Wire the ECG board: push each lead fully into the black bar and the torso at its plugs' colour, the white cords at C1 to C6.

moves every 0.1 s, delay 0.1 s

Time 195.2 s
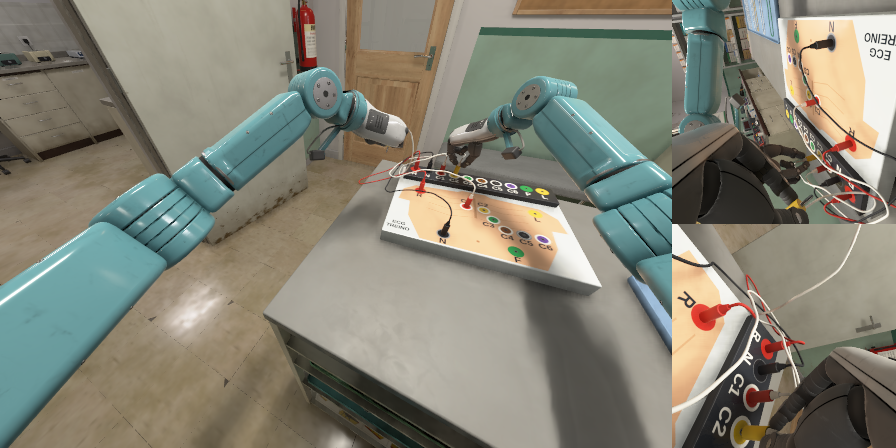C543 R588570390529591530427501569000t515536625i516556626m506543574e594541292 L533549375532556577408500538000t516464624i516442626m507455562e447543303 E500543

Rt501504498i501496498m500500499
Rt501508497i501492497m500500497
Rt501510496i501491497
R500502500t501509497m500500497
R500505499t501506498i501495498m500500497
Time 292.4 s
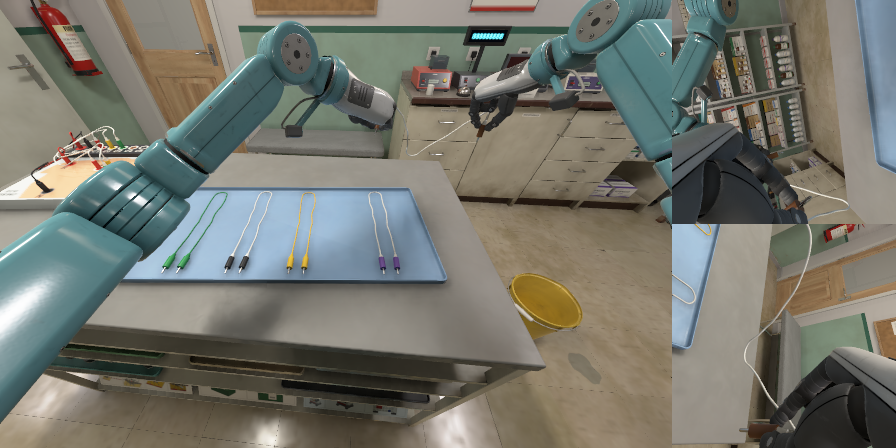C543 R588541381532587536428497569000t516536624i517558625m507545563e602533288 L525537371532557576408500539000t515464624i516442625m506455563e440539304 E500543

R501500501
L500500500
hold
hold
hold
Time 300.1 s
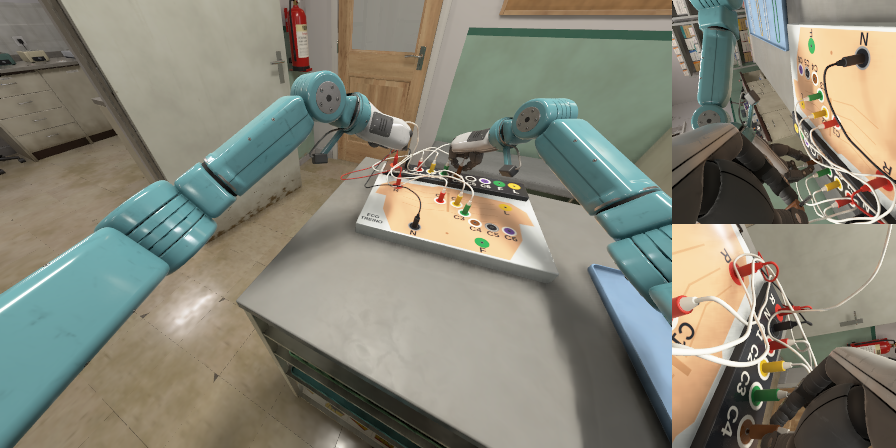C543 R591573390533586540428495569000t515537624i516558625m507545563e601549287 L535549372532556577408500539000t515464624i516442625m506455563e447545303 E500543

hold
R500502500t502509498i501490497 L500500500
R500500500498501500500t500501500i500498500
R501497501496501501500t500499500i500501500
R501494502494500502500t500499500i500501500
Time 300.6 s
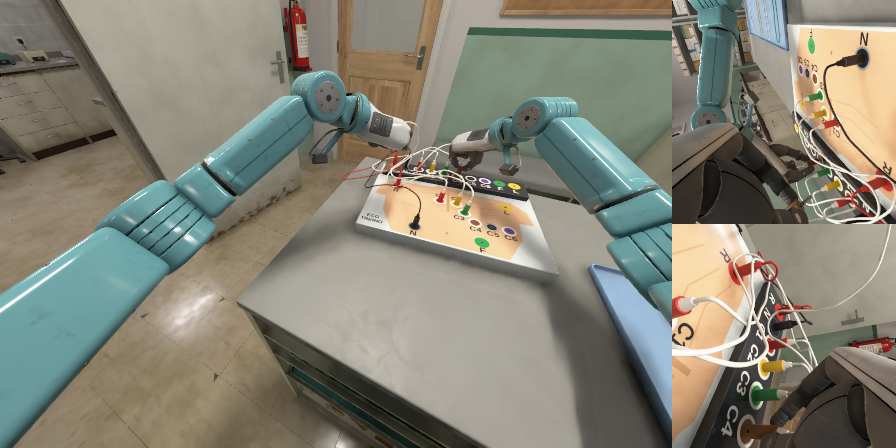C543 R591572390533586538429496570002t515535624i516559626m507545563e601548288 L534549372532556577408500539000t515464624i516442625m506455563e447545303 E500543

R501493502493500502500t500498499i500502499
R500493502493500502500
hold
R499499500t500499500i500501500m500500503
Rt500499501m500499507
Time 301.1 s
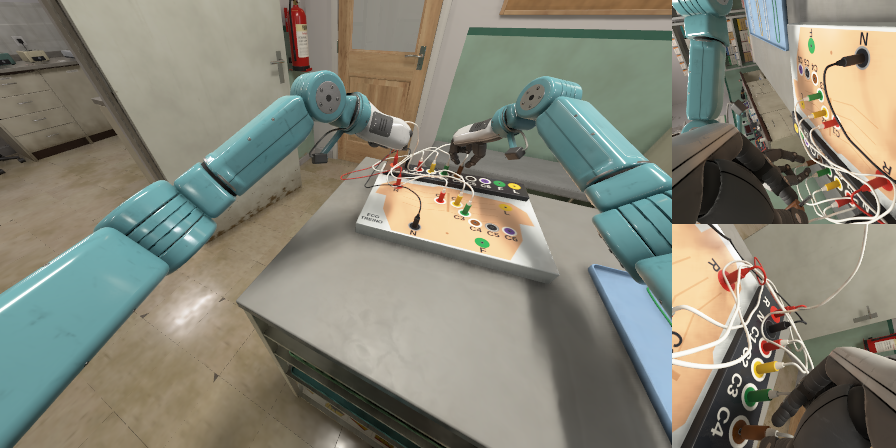C543 R591570390530591530429500570005t515533623i516561625m507545563e594541292 L534549372532556577408500539000t515464624i516442625m506455563e447545303 E500543

Rt500502501i500497501m499498511
Rt500503501m499499508
Rt500505500i500495500
Rt500505500i500493500
Rt500505500i500494500
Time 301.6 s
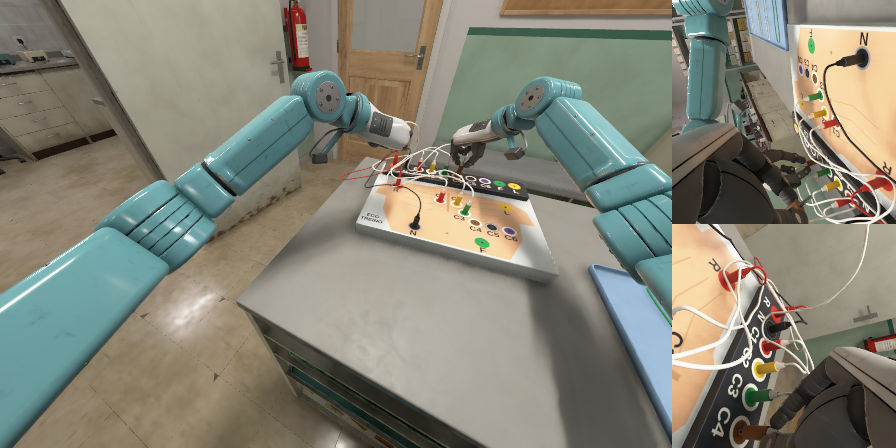C543 R591570390530591530429500570000t515536625i516557626m506543574e594542292 L534549372532556577408500539000t515464624i516442625m506455563e447545303 E500543

R500500500499500500500t500502499i500497498
Rt501506498i501494497m500500499
Rt501508497i501493497m500500497
R501501500t501510497i502491497
R501504499t501511497i502490497m500500497
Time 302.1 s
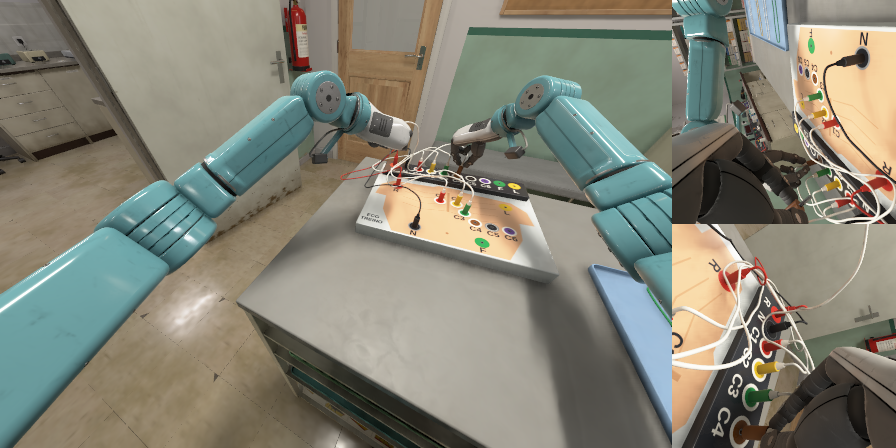C543 R591570390530591529429501570000t515537624i516555626m506544573e594541293 L534549372532556577408500539000t515464624i516442625m506455563e447545303 E500543

R500507499t500508498i501492498m500500497
R501510499t501506498i501493498m500500497
R502513499t501507498i501492497m500500497
R503514499m500500497
R503515499
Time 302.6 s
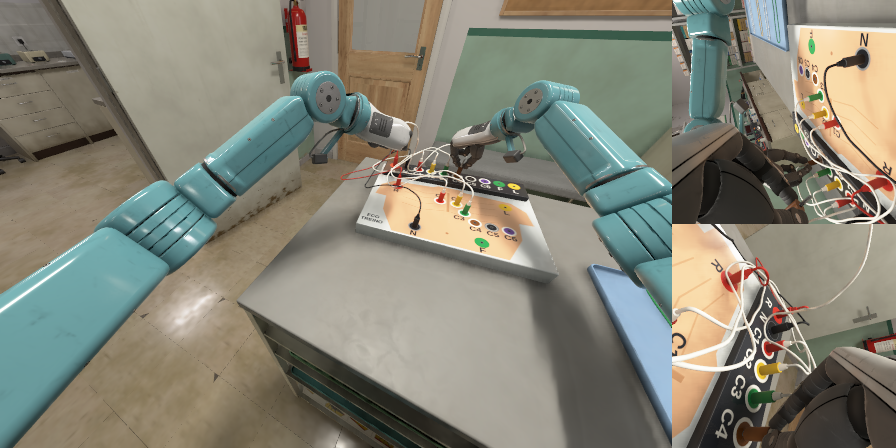C543 R591571390530591530429500570000t514537624i516555626m506544568e595543292 L534549372532555577408500539000t515464624i516442625m506455563e447545304 E500543

R502515500
R502512500
Rm500500501
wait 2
R502509500
R501505500t502506498i501494498
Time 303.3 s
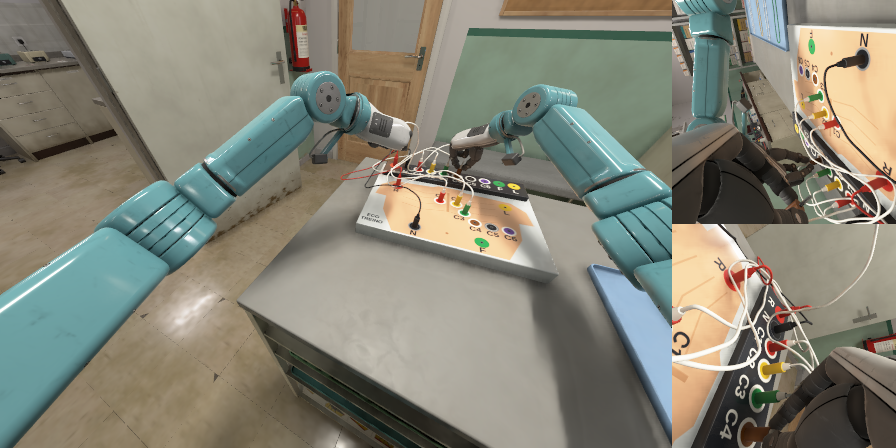C543 R591572390530591531429500570000t513537624i516555625m506544567e595544292 L534549372532555577408500539000t515464624i516442625m506455563e447545304 E500543

R501502500t500502500i500498500
R500499500t500499500i500501500
R499496499t500498500i500501500
R499492499t500498500i500502500
R498488498t500497500i500502500
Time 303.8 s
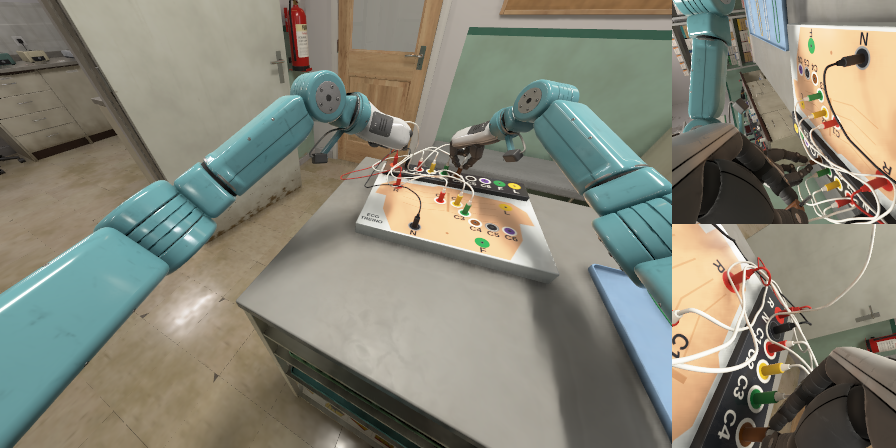C543 R590571390530591529429501570000t514536625i516556626m506544567e595542292 L534549372532556577408500539000t515464624i516442625m506455563e447545303 E500543

R497485497t500495500i499506500m500500501
R498478496t501494500i499507500m500500502
R499468493i499506500m500500502
R503456489m500500502e507477497
R505448485t501499500m500500502
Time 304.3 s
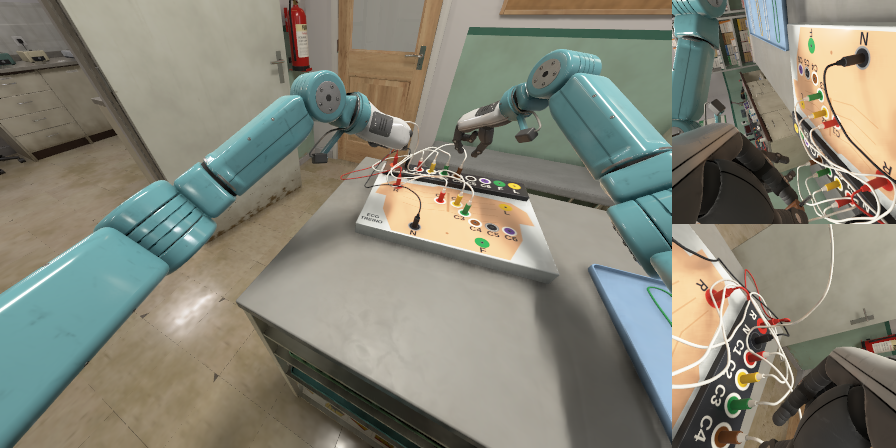C543 R589561388530591529429501570009t514530625i515563626m506544569e595538292 L534549372532556577408500539000t515464624i516442625m506455563e447545303 E500543

R497448480499497501500m500500502
R482453476497493502500m500500502
R464469473494490502500m500500502
R450484472493488502500m500500502 L499500499
R443495473492487503500m500500502 L495501494500498500500
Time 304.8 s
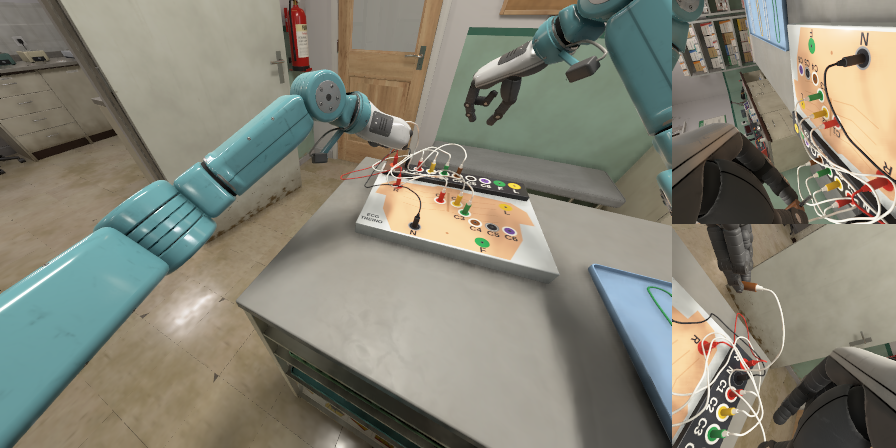C543 R579536375525593528421503562010t515529625i515564626m506544572e597527290 L534549372532555577408500539000t515464624i516442625m506455563e447545303 E500543

R441499473492486504500 L489501488500496500500
R440500473492486504500 L481500480501494500500
R440501473492486503500e482500508 L476500473501492500500
R440501474492486503500 L474501471501491500500
R440500474492486503500 L474501471501491500500
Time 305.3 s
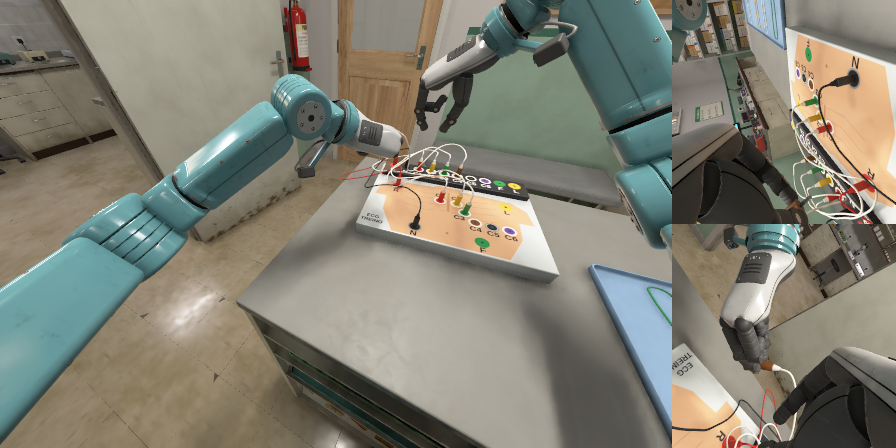C543 R548535361514597520408505540010t515529625i515564626m506544574e591529294 L525549362524554580404500529000t515464624i516442625m506455563e436549303 E500543

R441501474492486504500 L474501471501491500500
R441500475492486504500 L473500471502491500500
R444500475492486503500 L474500471502491500500
R447500476493487503500e474491504 L474501472501491500500
R455500480494490503500 L476500474501492500500
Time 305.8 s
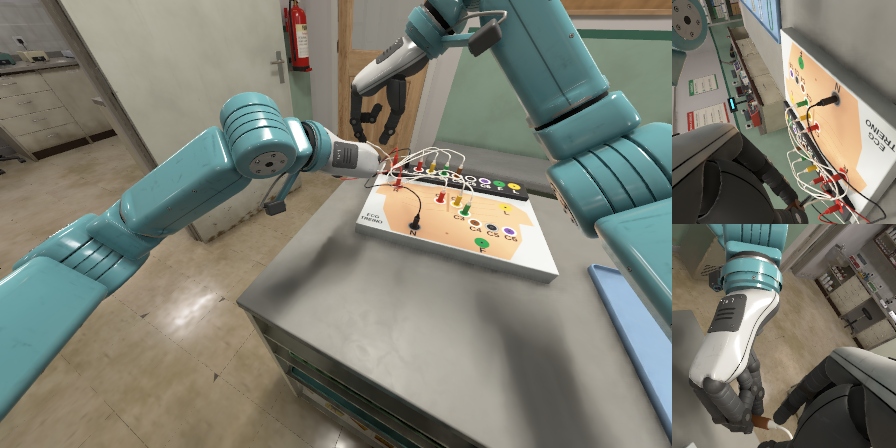C543 R516535348504600508401503514010t515529625i515564626m506544574e575528299 L510549347511551585401500513000t515464624i516442625m506455563e421555300 E500543

R465500485496492502500 L479500476501493500500
R475500490497494502500 L485500483500495500500
R484500493498496501500 L490500489500496500500
R493500497 L496501495
L499501498
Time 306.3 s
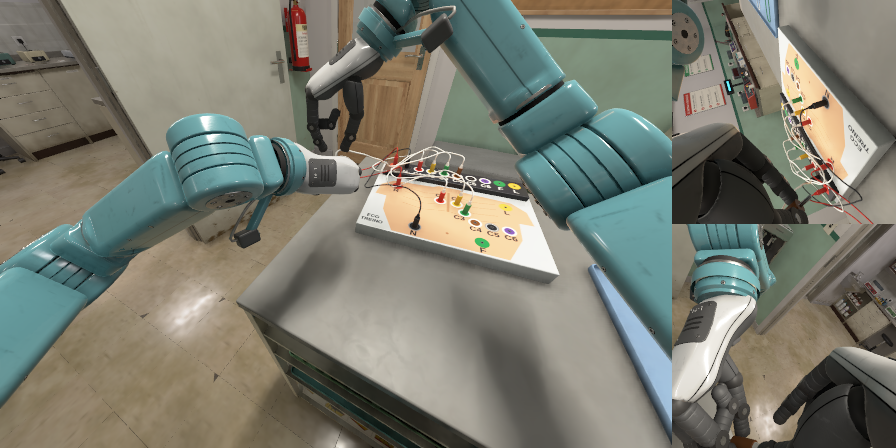C543 R501535342501600502400501503010t515529625i515564626m506544574e565526300 L501549338502550587400500503000t515464624i516442625m506455563e414557297 E500543

hold
hold
R501506500499501502500 Lt502491497i502511496
R502512501497501503500
R503517502496501503500
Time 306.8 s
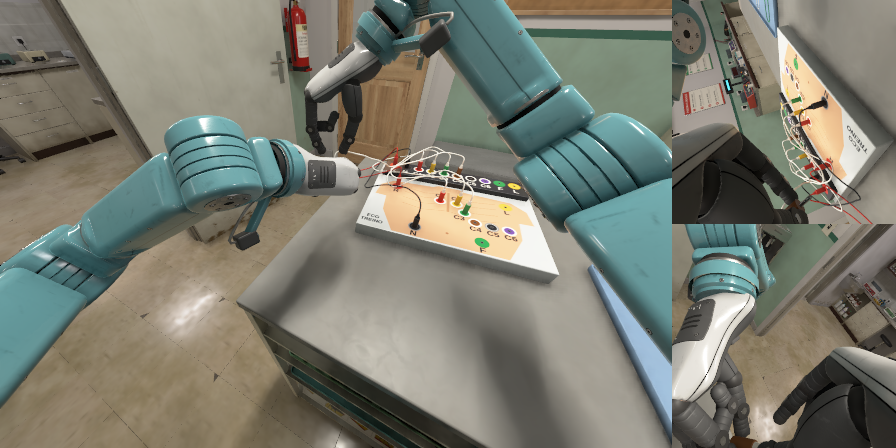C543 R501536342500600502400500503010t515529625i515564626m506544574e565527300 L501549338502550586400500502000t515464624i517442625m506455563e414557297 E500543

R502518501497501502500
R501516500498501501500
R500513500
R500509500
R500505500
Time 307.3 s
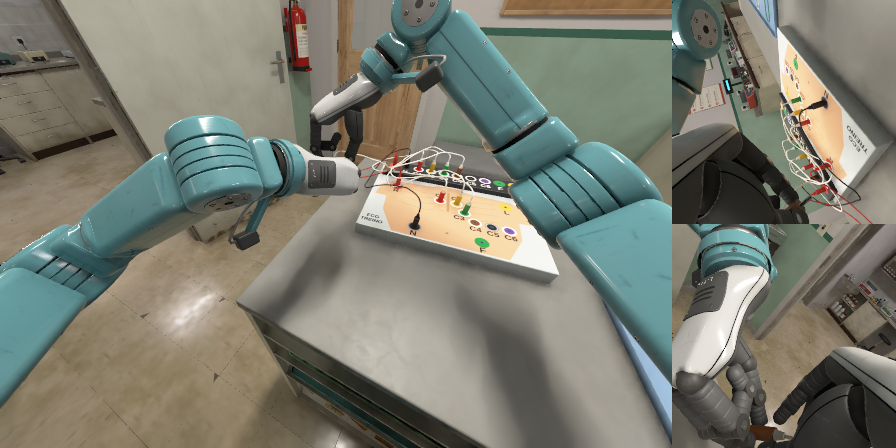C543 R501544342496600497400497505010t515529625i515564626m506544574e568534301 L501549338502550586400500503001t516465624i517443625m506455563e413557297 E500543

hold
hold
Rt500504500i500496500
Rt500506500i500494500
Ri501494500
Rt500505500i501493500
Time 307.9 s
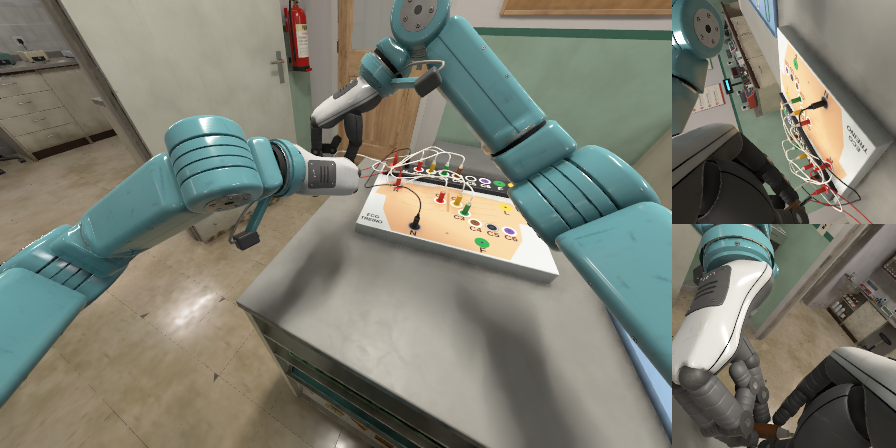C543 R502546342497600497400497505006t515532625i515561626m506544574e568535300 L501549338502550586400500503001t516465624i517443625m506455563e413557297 E500543

Rt500505500i500498500
R500501500t500504499i500495498
Rt501509497i502489496m500500498
Rt502514494i503484493m500500497
Rt502516494i503483494m500500497
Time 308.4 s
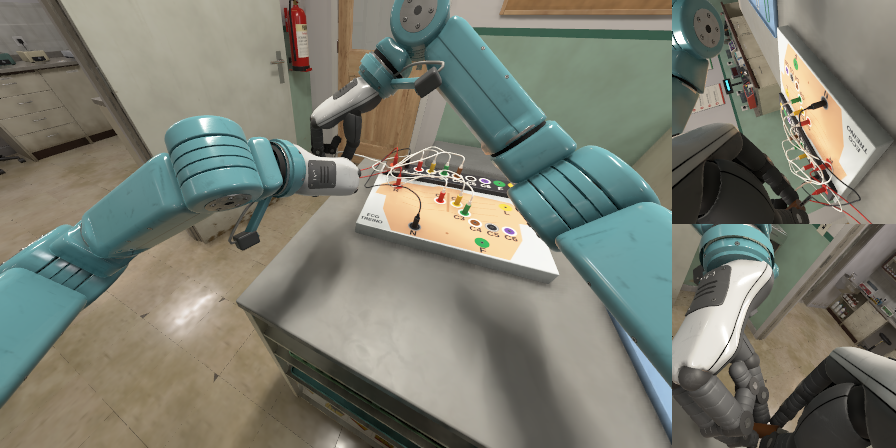C543 R501546342496600497400497505001t515535625i516558626m506544574e568535300 L501549338502550586400500503001t516464624i517443625m506455563e413557297 E500543

Ri503483494m500500497
Rm500500497
Rm500500497
Rm500500497
hold
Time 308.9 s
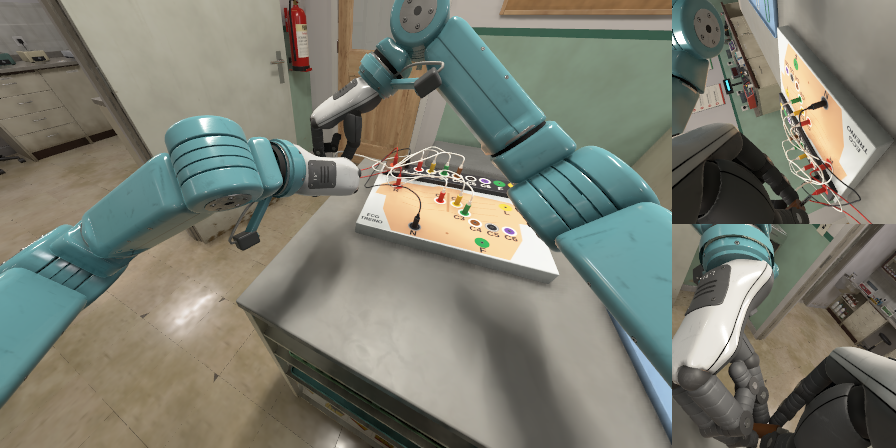C543 R501546342496600497400497505000t515536624i517557626m506544568e568535301 L501549338502550586400500503001t516464624i517443625m506455563e413557297 E500543

Rm500500497 Lt500495499i500505498
Lt500501500i500501500
Rm500500497 Li500499500
Lt500502500i500499500
Lt500502500i500498500
Lt500503500i500498500
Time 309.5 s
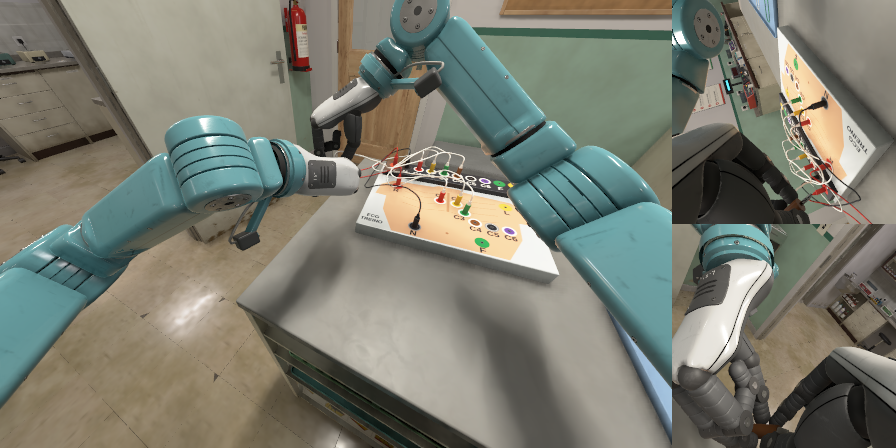C543 R501546342496600497400497505000t515536624i517557626m506544564e568535301 L501549338502550586400500503003t516466624i517440625m506455563e413557297 E500543

Li500498500
Li500498499
Li500499500
Lt500501500m500501503
L500499498i499499500m500501507
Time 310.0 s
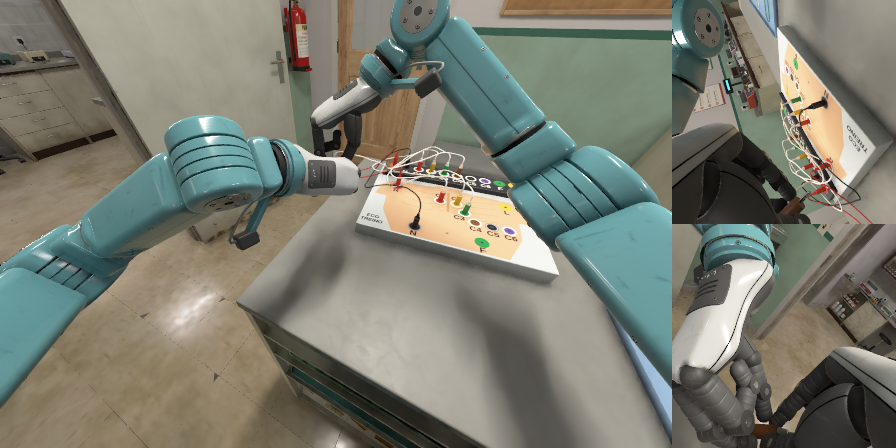C543 R502546342497600497400497505000t515536624i517557626m506544564e568535300 L501549338502550586400500502007t516469624i517438625m506455563e413557297 E500543

L500496493m500502507
L499492486m500500504
L499488480t499501500m500499503
R502500499501500500500 L491488480m500500504
R508501500502501500500 L478491485i499500500
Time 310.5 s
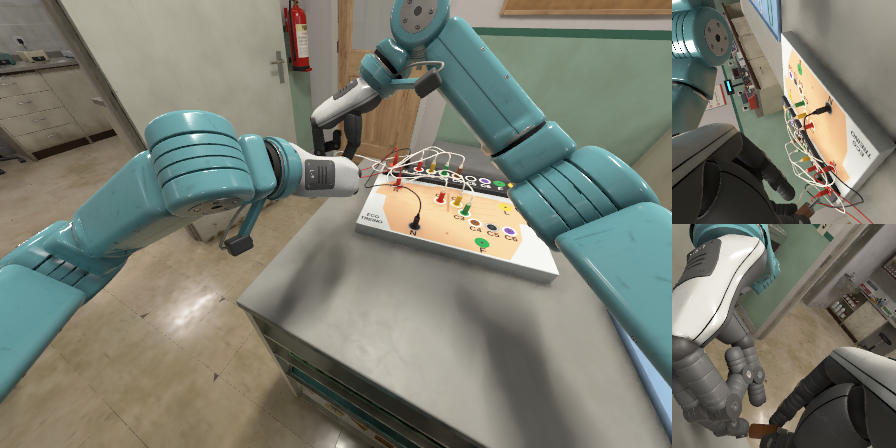C543 R502546342497600497400497505000t515536624i517557626m506544564e568535300 L501547334502550586400500503008t516469624i516437625m506457570e414555297 E500543

R516503500503502499500 L471495491m500500502
R526505500505503499500 L473498497m500500501
R537506501507505498500t503516495m500501499e538508492 L488500502499501501500
R548508501509506498500 L508503508499504501500
R555510501510506497500 L525505514499506500500
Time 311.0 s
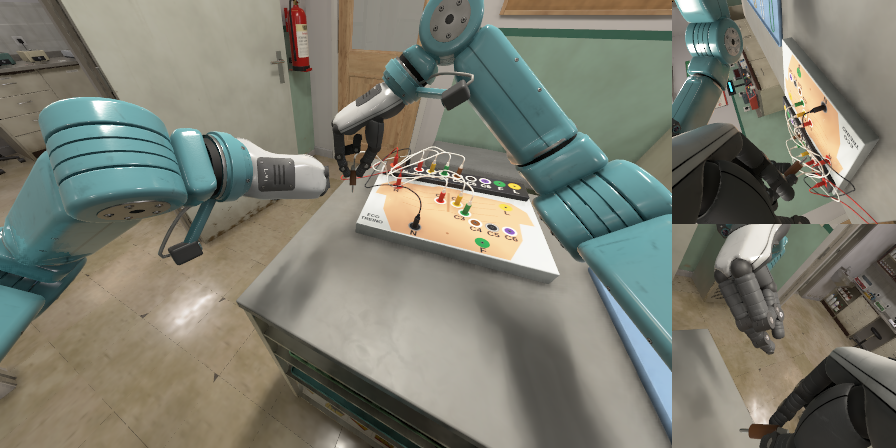C543 R512548342498600505400498509000t515536624i517557626m506545563e580538298 L490544329503550586400500503008t515470624i515436625m507457574e404554293 E500543

R558511501511507497500 L537507519499508500500
R560511501512507497500 L545508523498510501500
R561512501512507497500 L552510526498512501500
R560512501512507496500 L555511527498513500500
R559511501511508496500 L553511526498512500500
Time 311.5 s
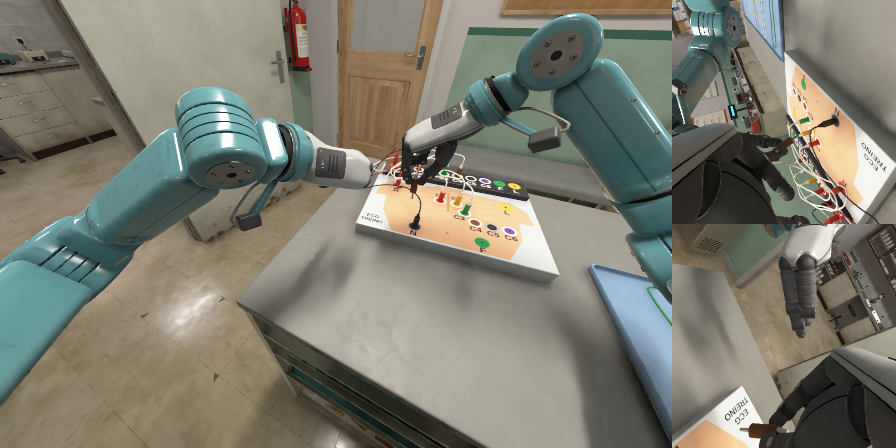C543 R543553343506596526402500522000t516536624i517557626m506545563e605546285 L510548339515553583402499519008t515470624i515436625m507457574e418555299 E500543

R560511501511508497500e539505459 L547509523499511500500
R560512501512507497500e537503455 L540507520499509499500
R555516501511507497500 L529505515499507499500
R547522502510506497500 L519503510500505500500
R532527503507504498500 L511502505
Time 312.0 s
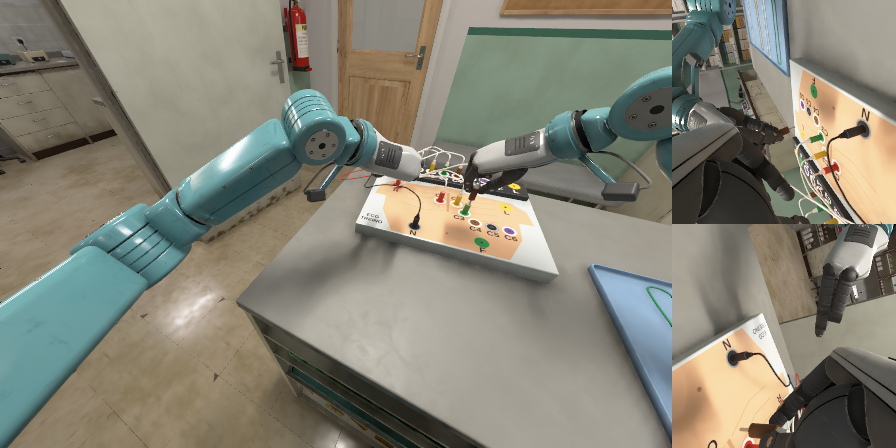C543 R572559343516589543406500534000t516536624i517557626m506545563e624549263 L533552349529556578406500535008t515470624i515436625m507457574e436553302 E500543

R514529503 L505501502500501500500
R502525502
R498517501500500499500
R498508500
R499503500
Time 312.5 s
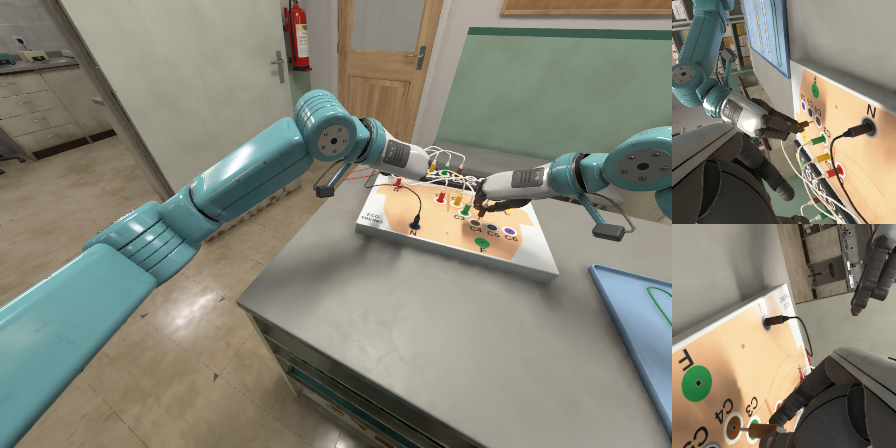C543 R584572344520585549408499539000t516536624i517557626m506545563e628552254 L537553351532556576408500539008t515470624i515436625m507457574e439552302 E500543

hold
hold
hold
R500500500501500501500
R501500501502500503500
R501502501503500503500
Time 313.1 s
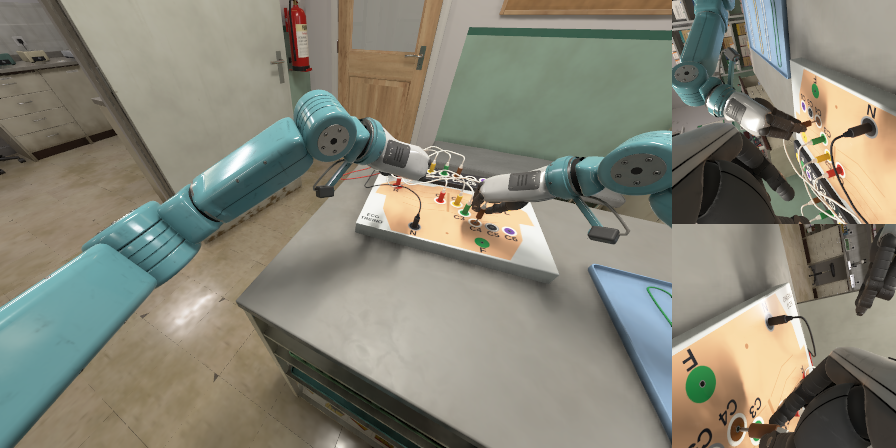C543 R583573344520585549408499539000t516536624i517557626m506545563e628552253 L537553351532556576408500539008t515470624i515436625m507457574e439552303 E500543

R501504500
R500506499
R500506500
R500506500
R500507500
